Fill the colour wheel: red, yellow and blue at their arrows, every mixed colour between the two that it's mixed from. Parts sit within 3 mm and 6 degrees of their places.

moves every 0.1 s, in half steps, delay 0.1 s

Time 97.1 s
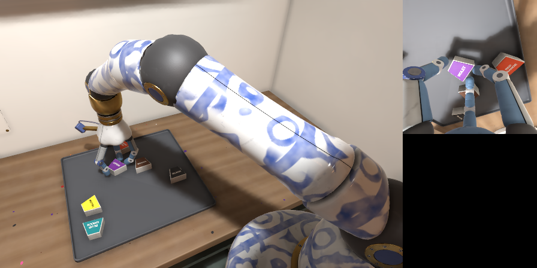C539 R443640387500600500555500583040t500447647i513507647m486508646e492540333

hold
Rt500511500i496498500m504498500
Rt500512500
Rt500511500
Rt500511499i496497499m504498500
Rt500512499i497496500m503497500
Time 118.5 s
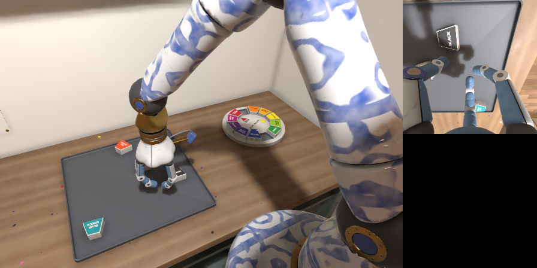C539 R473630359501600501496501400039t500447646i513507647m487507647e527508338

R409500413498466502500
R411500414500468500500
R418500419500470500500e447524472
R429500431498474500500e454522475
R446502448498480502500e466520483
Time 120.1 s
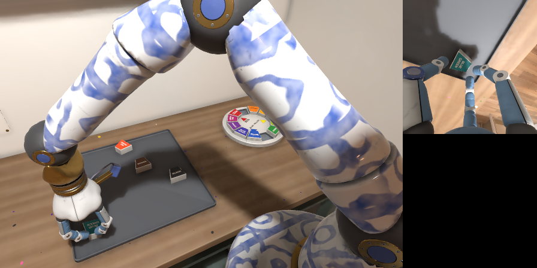C539 R442634328500600500534500406039t500447646i513507647m487507647e505519329

R500522500
R500518500
R500512500
R500506500
hold
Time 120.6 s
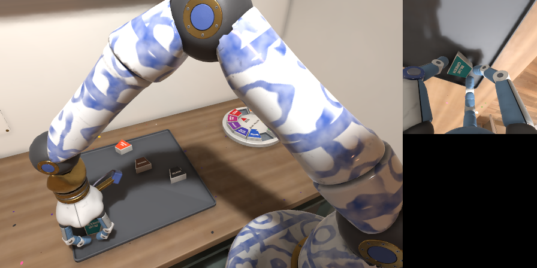C539 R442639328500600500534500406039t500447646i513507647m487507647e503522329

hold
Rt500511500i496498500m504498500
hold
Rt500511500
Rt500510500i496498500m504498500
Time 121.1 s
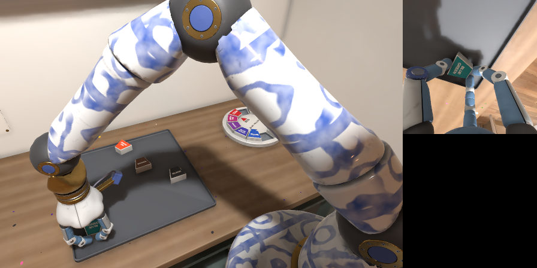C539 R442639328500600500534500406030t500456647i511507647m490507647e503522329

Rt500510500i497497500m503497500
Rt500509499m502496500
Ri497493499m503493499
Ri496491497m504491497
R500502500i495490496m505490496
Ri495490496m504490496
hold
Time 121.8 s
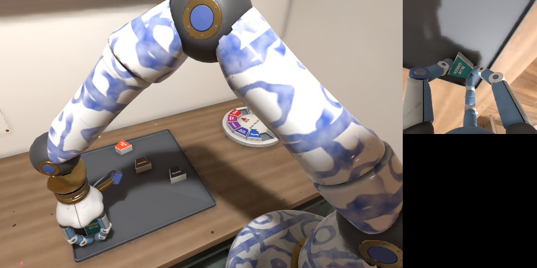C539 R442639328500600500534500406028t500456648i509506649m491506649e503522329

hold
R500488500
R500472500
R502460502500502500500
R505458503500504500500
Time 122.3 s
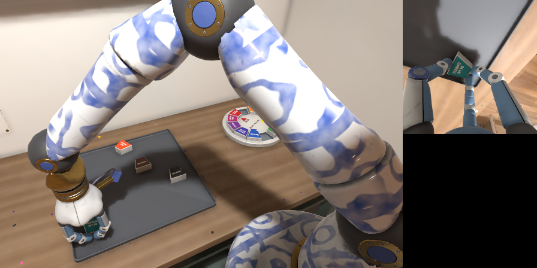C539 R442636328500600500534500406027t500455648i509504648m490504648e504520329

R515468511500510500500
R525478521500518500500
R542488536500532500500
R558494551500546500500
R575496566500560500500
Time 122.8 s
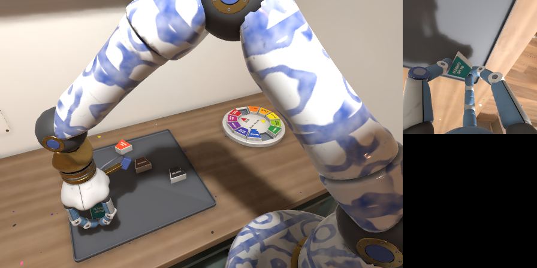C539 R447629333500600501520501402027t500455648i509504648m490504648e511514329

R587498574500568500500
R592500579500572498500
R592500579500572498500
R592500579500570498500
R592498579500570500500
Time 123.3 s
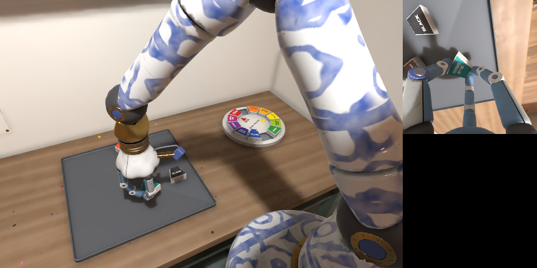C539 R470629353500600500459500409027t500455648i509504648m490504648e523507332

R590498580500572500500
R589500578500572498500
R590500580500572498500
R592498579500572498500
R592498579502570498500e520502518
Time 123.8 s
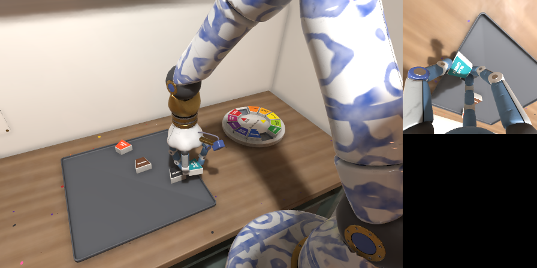C539 R497629377500600499408500461027t500455648i509504648m490504648e535505338

R590500580502570498500e517506521
R589500578500572500500e520510527
R592498579500572500500
R590498580500570498500
R590500580500570498500
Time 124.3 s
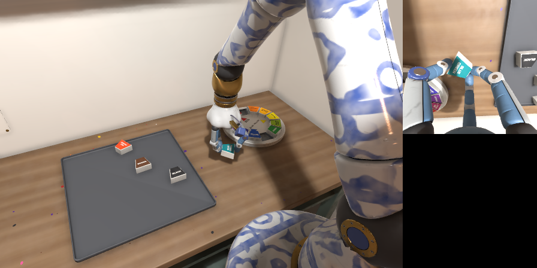C539 R521628399500600498404500527027t500455648i509504648m490504648e540508347

R590500580502570500500
R589498578502570500500
R582498571500566500500
R573500565500558500500
R559502551502546500500
